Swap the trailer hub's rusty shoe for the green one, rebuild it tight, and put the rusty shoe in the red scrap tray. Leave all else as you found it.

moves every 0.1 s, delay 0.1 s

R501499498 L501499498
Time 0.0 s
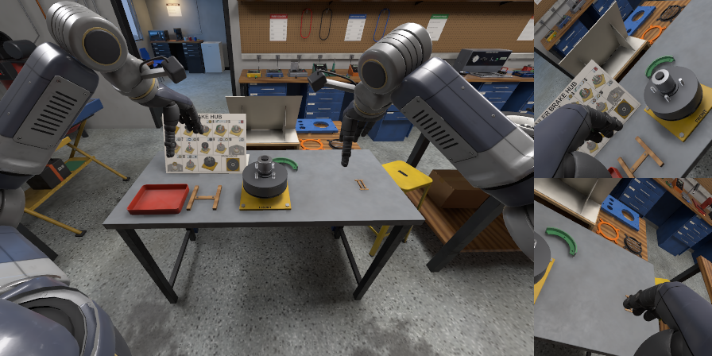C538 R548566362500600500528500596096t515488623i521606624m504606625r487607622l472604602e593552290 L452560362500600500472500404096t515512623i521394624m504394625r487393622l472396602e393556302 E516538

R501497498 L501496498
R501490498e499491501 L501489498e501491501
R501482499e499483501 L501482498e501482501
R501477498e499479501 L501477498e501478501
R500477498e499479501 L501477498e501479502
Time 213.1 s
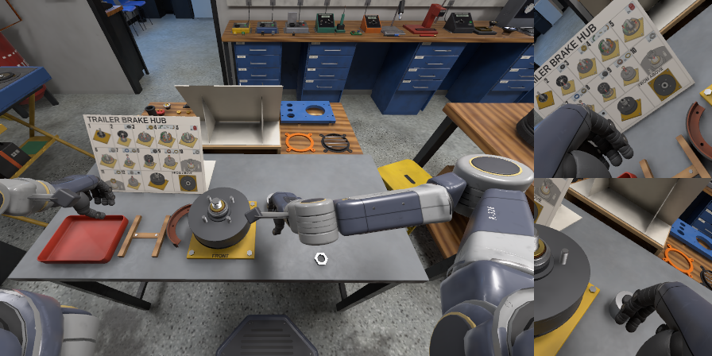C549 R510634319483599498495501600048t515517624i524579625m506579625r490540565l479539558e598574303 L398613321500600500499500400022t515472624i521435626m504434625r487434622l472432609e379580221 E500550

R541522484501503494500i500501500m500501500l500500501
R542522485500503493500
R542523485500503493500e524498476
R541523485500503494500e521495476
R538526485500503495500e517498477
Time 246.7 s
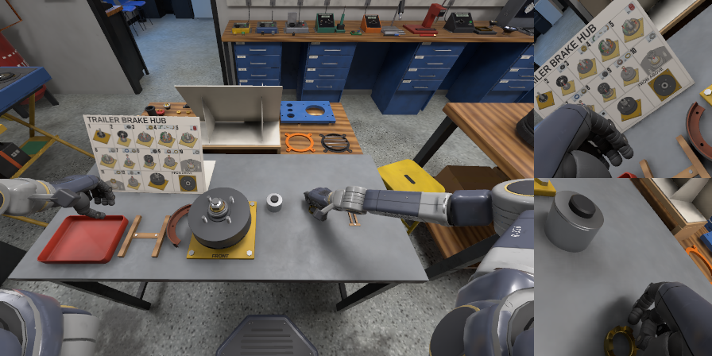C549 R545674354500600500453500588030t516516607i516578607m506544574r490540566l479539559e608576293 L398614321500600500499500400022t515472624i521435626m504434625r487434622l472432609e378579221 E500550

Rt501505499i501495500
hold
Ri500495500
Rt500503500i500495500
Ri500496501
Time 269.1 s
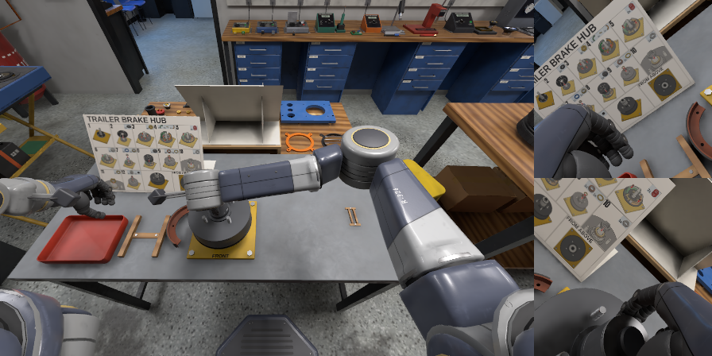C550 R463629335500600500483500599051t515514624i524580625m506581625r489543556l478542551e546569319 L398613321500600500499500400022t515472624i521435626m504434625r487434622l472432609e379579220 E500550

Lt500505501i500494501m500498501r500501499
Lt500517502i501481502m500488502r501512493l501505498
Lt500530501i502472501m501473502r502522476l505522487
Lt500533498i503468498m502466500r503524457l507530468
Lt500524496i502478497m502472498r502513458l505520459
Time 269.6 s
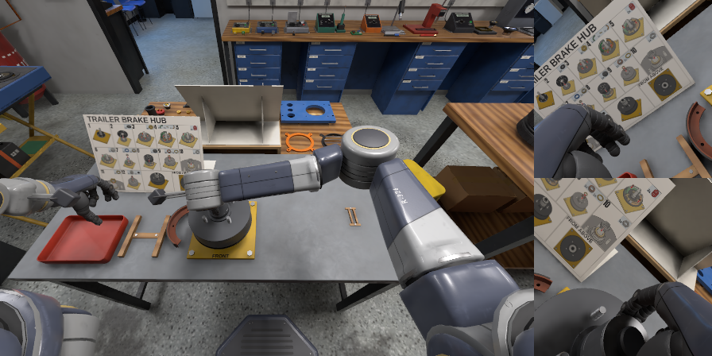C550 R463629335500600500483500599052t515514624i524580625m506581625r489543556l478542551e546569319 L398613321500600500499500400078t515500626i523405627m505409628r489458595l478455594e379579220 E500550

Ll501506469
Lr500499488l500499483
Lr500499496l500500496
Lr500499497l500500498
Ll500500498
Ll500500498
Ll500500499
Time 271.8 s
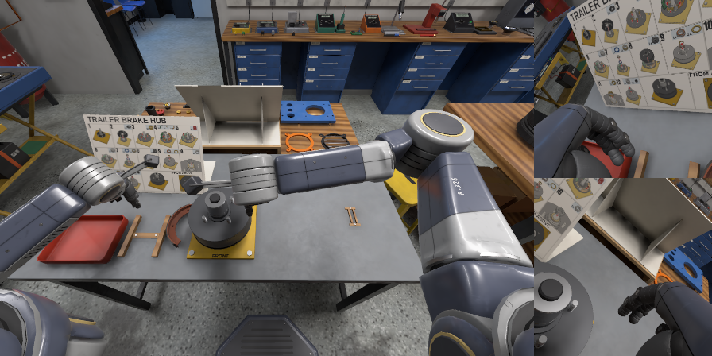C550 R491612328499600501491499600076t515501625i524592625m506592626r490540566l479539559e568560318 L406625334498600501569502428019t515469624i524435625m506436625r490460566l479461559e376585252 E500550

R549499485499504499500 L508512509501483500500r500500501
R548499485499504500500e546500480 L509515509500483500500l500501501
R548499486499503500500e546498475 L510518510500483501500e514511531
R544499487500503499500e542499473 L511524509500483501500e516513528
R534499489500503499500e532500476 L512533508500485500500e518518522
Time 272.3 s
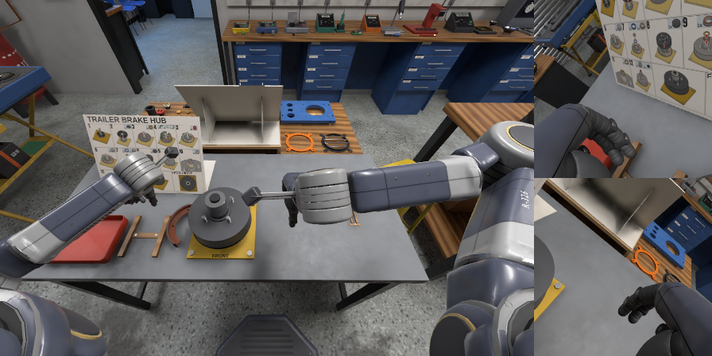C550 R517612320499600500498500600076t515501625i524592625m507592626r490540566l479539559e593559308 L411635340498600501589503455022t515471625i524435626m506435626r490460567l479461560e382592268 E500550

R522500492e521500483 L511537506500489500500e517519515
R510500496 L508532503501495501500e512515507
L504522500e506509501
L501510498500500500500
hold
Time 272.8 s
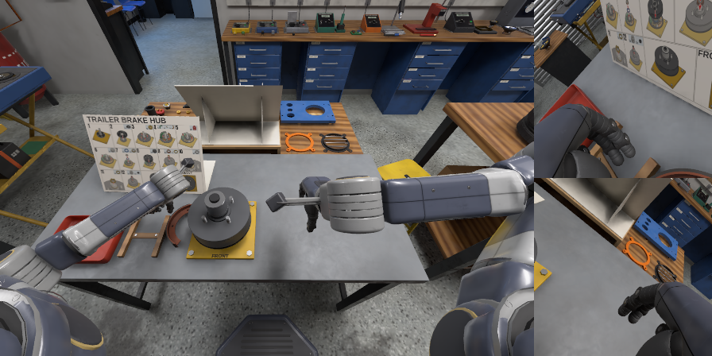C550 R525612317500600500500500600076t515501625i524592625m507592626r490540566l479539559e603559300 L415651343497600501594503467022t515471625i524435626m506435626r490460567l479461560e390600275 E500550

L501499499
hold
L500503499
L500511499
L500519500
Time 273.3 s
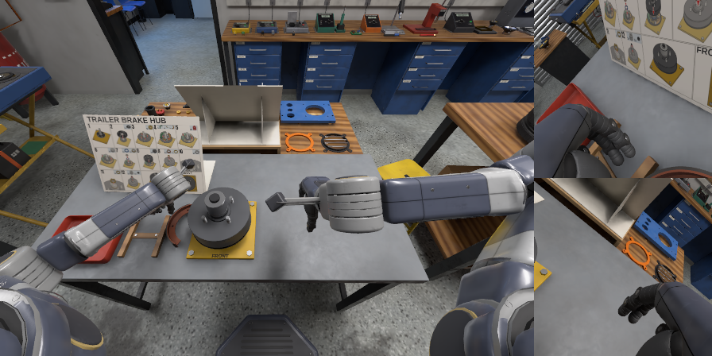C550 R525612317500600500500500600076t515501625i524592625m507592626r490540566l479539559e603559300 L415653343497600500594503467022t515471625i524435626m506435626r490460567l479461560e390601274 E500550

L500523500
L500522499
L500517499501500499500e503504499
L501512499
L500505499
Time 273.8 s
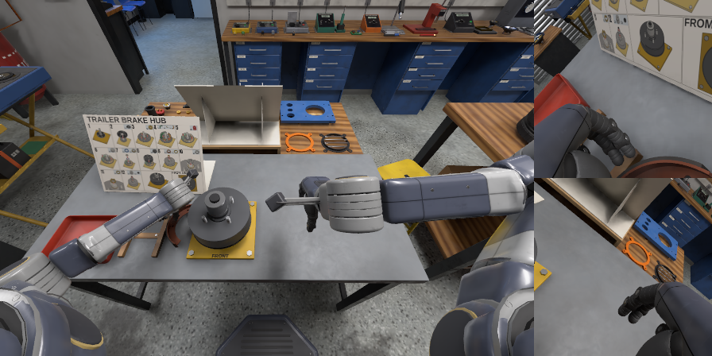C550 R525612317500600500500500600076t515501625i524592625m507592626r490540566l479539559e603559300 L415664343498600501594502467022t515471625i524435626m506435626r490460567l479461560e392605273 E500550

hold
hold
Lt500494500i500506500m500505500
hold
Lt500494500i500507500m500506500
Lt500494500i500507500m500506500
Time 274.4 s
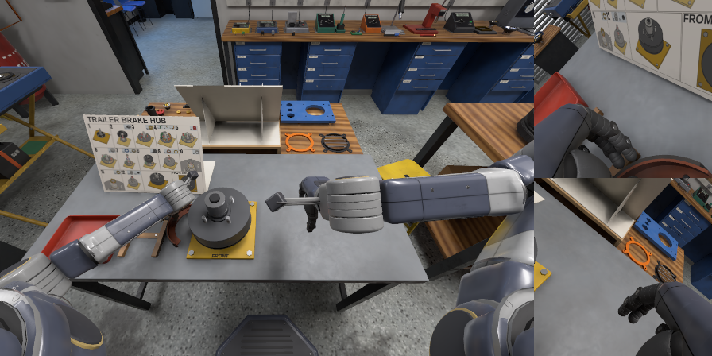C550 R525612317500600500500500600076t515501625i524592625m507592626r490540566l479539559e603559300 L415665343498600501594502467012t515467625i524440626m506439626r490460567l479461560e392605273 E500550

Lt500494500i500507500m500506500
Lt500494499i500507499m500506499
L500498499t500499499i500503499m500506499
L501494499t501484495i498508497m500506497r500500498l500499499
L501488499t504468486i496515494m499512493r500500497l501500497
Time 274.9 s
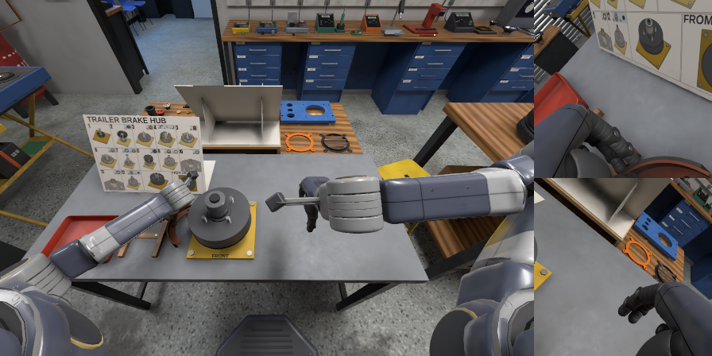C550 R525612317500600500500500600076t515501625i524592625m507592626r490540566l479539559e603559300 L415664343498600501594502467003t515464625i524447626m506446626r490460567l479461560e392605273 E500550

L500481499t506455474i494521489m498517488r500500497l501500497
L500477499m498519488r500500497l501500497
L500479499i494521489m498520488r500500497l501500497
L500484499t507458475i494520490r500500497e497493505
L500492499m497521487r500500497l500500498
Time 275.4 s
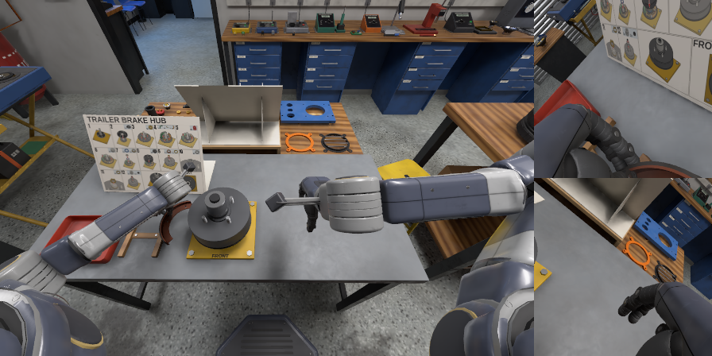C550 R525612317500600500500500600076t515501625i524592625m507592626r490540566l479539559e603559300 L415654343498600501594502467000t514461624i524448625m507445625r490460562l479461555e391603273 E500550

L501497499
Lr500499497l500499498
hold
L498498499500501500500
L494494498499505500500t508458475i495521489r499499498l500499499
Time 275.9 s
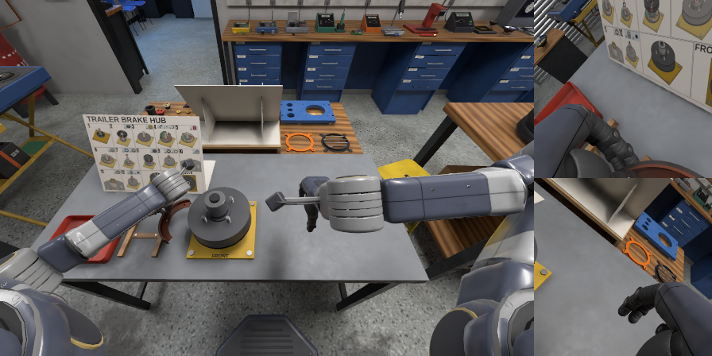C550 R525612317500600500500500600076t515501625i524592625m507592626r490540566l479539559e603559300 L415653343498600501594502467000t514460624i523448626m506445625r490459558l479460553e390601274 E500550

L488490496499509500500
L481487495500513500500
L477486494500516500500r500498499l500499499e481482472
L476487493499518500500e481479470
L475489493499518500500e484481468
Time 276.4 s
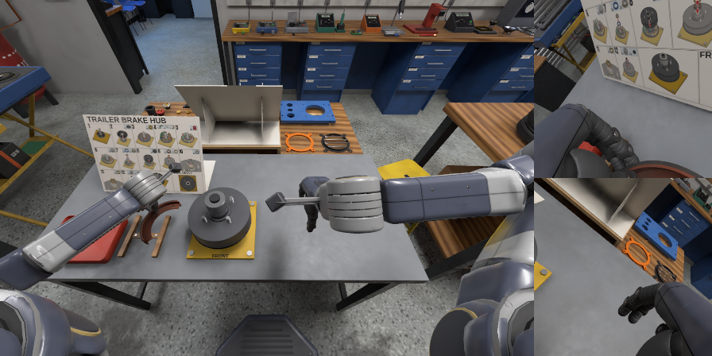C550 R525612317500600500500500600076t515501625i524592625m507592626r490540566l479539559e603559300 L406648341498600501584502446000t514460624i523448626m506445625r490458556l478459551e383596264 E500550

L474491494500517500500e487483467
L474492494500517500500e489482468
L474494493499518500500e492482469
L473496493499518500500e494482471
L472498493499517500500e495481474
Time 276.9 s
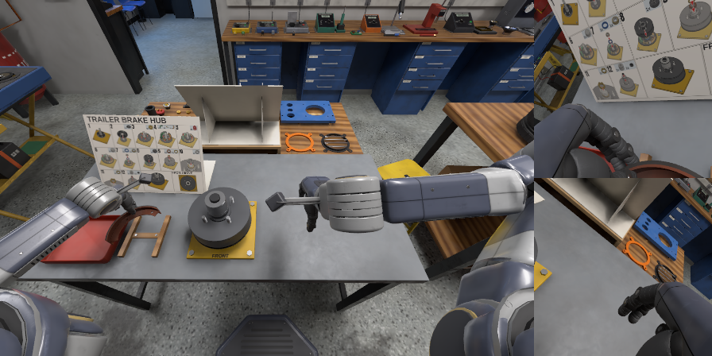C549 R525612318500600500500500600076t515501625i524592625m507592626r490540566l479539559e603559300 L389644338498600499558501419000t514460624i523448626m506445625r490457556l478458551e375583243 E500550

L472498493499517500500e496480478
L472498493500518500500e498481482
L472498493500518500500e498480486
L472498493500518500500
L472497493500518500500
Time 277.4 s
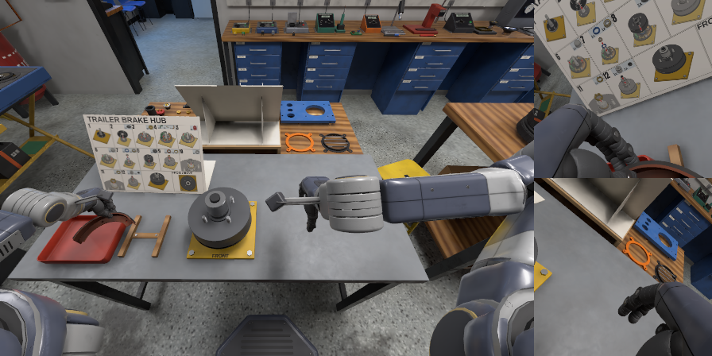C549 R525612318500600500500500600076t515501625i524592625m507592626r490540566l479539559e603559300 L375644335498600499531499405000t514460624i523448626m506445625r490457556l478458551e374574235 E500550

L472498493499517501500
L472498493499517501500
L473499493499518500500
L476502494500517500500
L484509496500512501500
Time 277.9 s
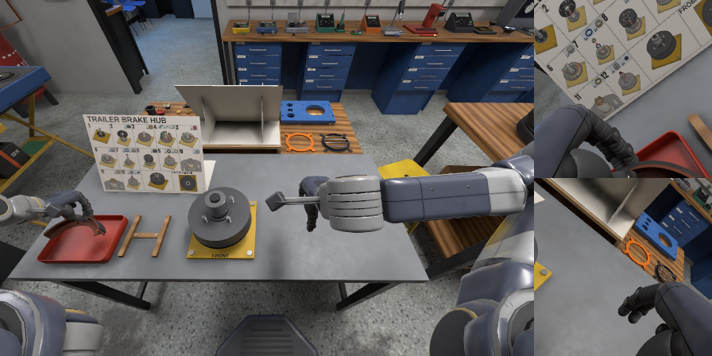C549 R525612318500600500500500600076t515501625i524592625m507592626r490540566l479539559e603559300 L358644332497600498498498400000t514460624i523448626m506445625r490457556l478458551e375574232 E500550

L492512497500507501500
L498507498
hold
hold
hold
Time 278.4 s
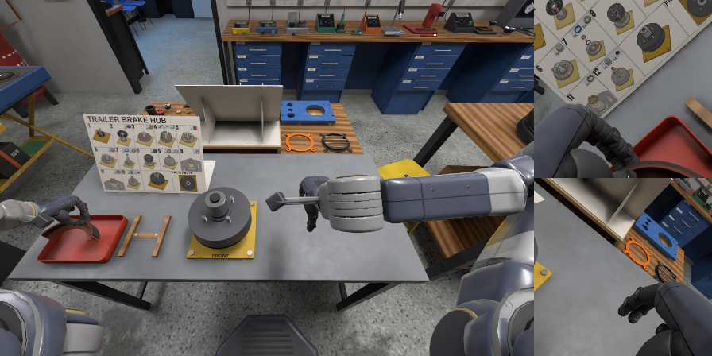C549 R525612318500600500500500600076t515501625i524592625m507592626r490540566l479539559e604559300 L355648331497600499489499401000t514460624i523448626m506445625r490457556l478458551e376581234 E500550

Lt509458475i495520490m498522486
hold
L501497499
hold
L501497499
hold
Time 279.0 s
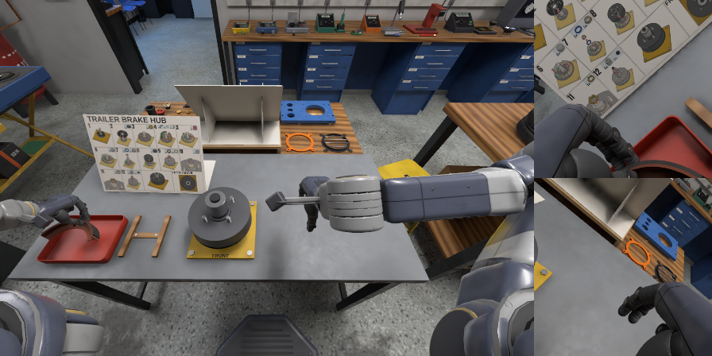C549 R525612318500600500500500600076t515501625i524592625m507592626r490540566l479539559e604559300 L354648331497600499489499401000t514461624i524448626m506445625r490457556l478458551e376580234 E500550

hold
L498509501e500503506
L495520502e501510511
L496528502500501501500e504517510
L499530500e504517509
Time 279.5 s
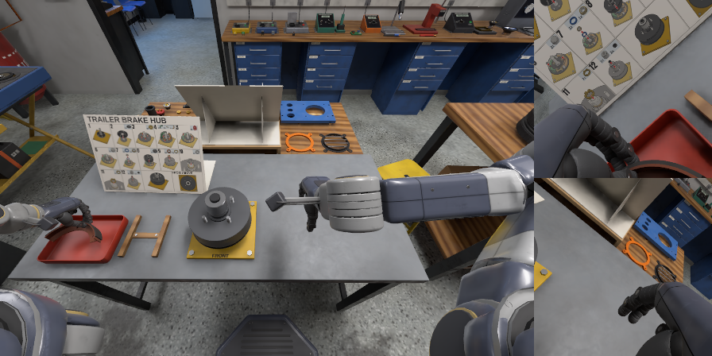C549 R525612318500600500500500600076t515501625i524592625m507592626r490540566l479539559e603559300 L353656332497600499489498401000t514461624i524448626m506445625r490457556l478458551e376585237 E500550

L501524499
L502514499t507467483i496516493m499517490
L502506499t502488496i499505498m500506497
Lt500501500i499499500m501499500
Lt500502500i498498500m501498500
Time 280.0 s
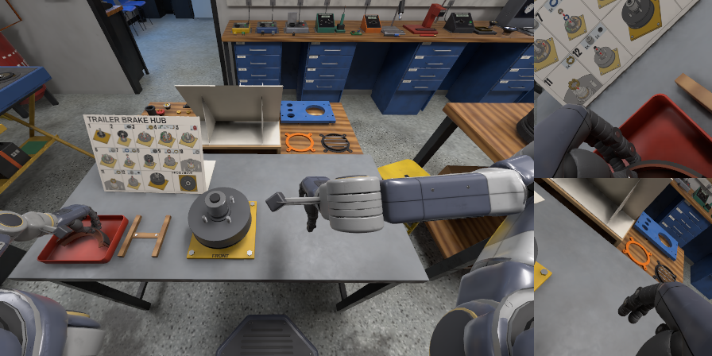C549 R525612318500600500500500600076t515501625i524592625m507592626r490540566l479539559e603559300 L353664332496600499489499401001t515462625i525447626m506445626r490457556l478458551e378589239 E500550

Lt500503500i500497500m500497500
Lt500503500i500496500m500496500
Lt500511499i499488500m500489500r500502504l500502504
Lt501513499m500492500r500501504l500501503
Lt501512499r500502507l501502506
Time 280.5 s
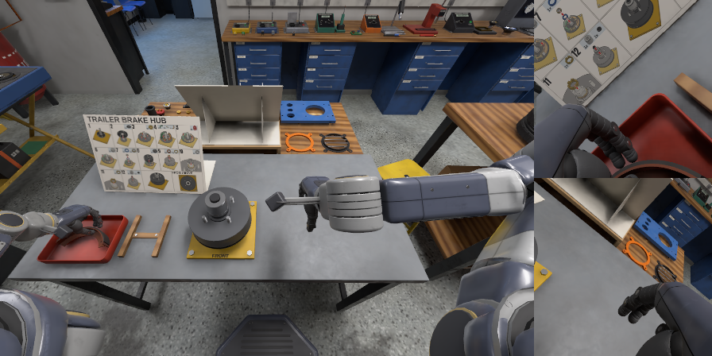C549 R525612318500600500500500600076t515501625i524592625m507592626r490540566l479539559e603559300 L353664332496600499489498401017t514469624i524438626m506436626r490458558l478460553e378589239 E500550

Lt501507500i500498500l500500503
L500497499t500500501r500501505l500500503
L501488499t500496501r500500502l500500502
L501477499r500500502
L501465498
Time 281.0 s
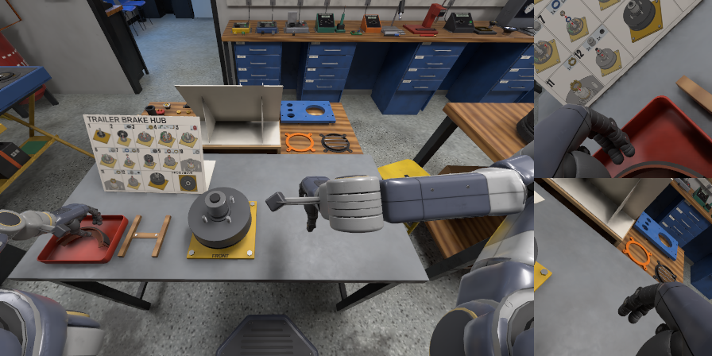C549 R525612318500600500500500600076t515501625i524592625m507592626r490540566l479539559e603559300 L353661332496600499489498401026t515475625i523434626m506433626r490460565l478460558e377588238 E500550

L501459497l501500501
L501473497e499495495
L501491499e505515499
L501499500500500499500e509526502
Le510528503
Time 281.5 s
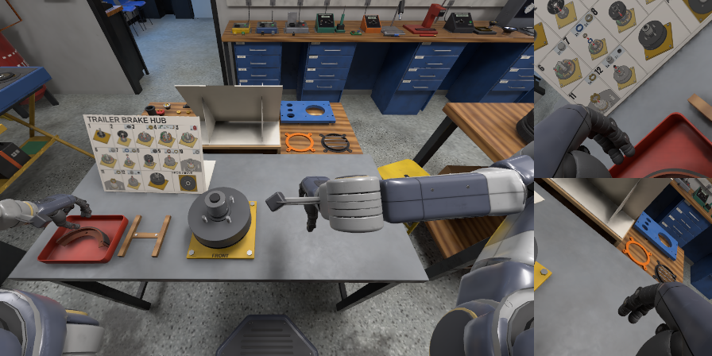C549 R525612318500600500500500600076t515501625i524592625m507592626r490540566l479539559e603559300 L353648332496600499489499401025t515473625i523434626m506433626r490460566l479460559e377585235 E500550

Le511528505
Le512527507
Le513525508
Le513524510
Le513522511
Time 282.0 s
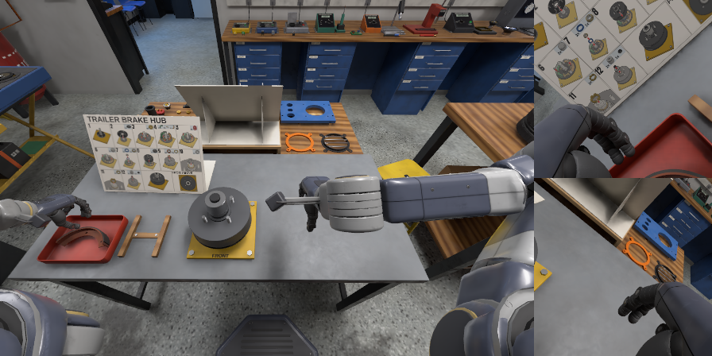C549 R525612318500600500500500600076t515501625i524592625m507592626r490540566l479539559e603559300 L353648331497600499489499401025t515473625i523434626m506433626r490460566l479460559e383601238 E500550

Le514521513
Le514519514
Le514517515
Le514516516
Le514515517
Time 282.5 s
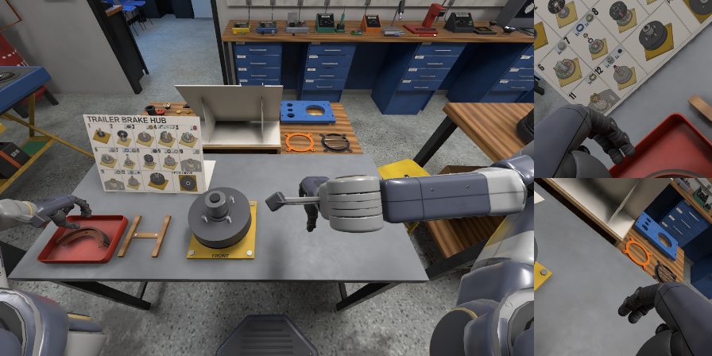C549 R525612318500600500500500600076t515501625i524592625m507592626r490540566l479539559e603559300 L353648331497600499489499401025t515473625i523434626m506433626r490460566l479460559e393614246 E500550

Le514513517
L501487493t500508500i500491500m500491500e508507510
L501470484t500517500i500483500m500483500
L501462473t500516500i500484500m500484500
L501465465
